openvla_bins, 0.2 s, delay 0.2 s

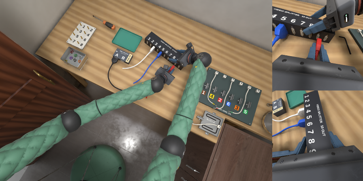R 252 -230 1025, -57 -30 77, 66 -73 20, 72. L 228 -137 1016, 56 -51 66, 76 63 -16, 14. Camera 977, 1 -26 -97

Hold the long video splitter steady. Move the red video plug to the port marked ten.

128 128 128 128 128 128 143 135 130 128 128 128 128 0
